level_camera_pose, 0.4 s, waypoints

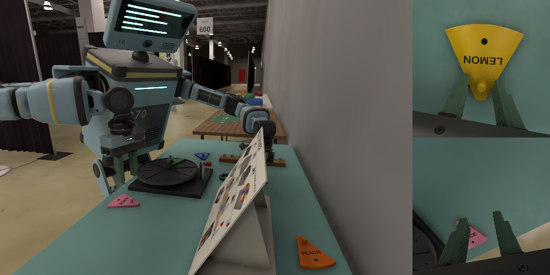R -223 266 575, 0 100 0, -53 0 -85, 32. L 229 410 851, 0 100 0, 42 0 91, 32. Base. Camera 433, 0 27 96, 100 0 0
R444567394500600500447500415032 L557603463500600500542500591032 B500500500

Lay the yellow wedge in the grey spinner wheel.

L557602463500600500542500591001
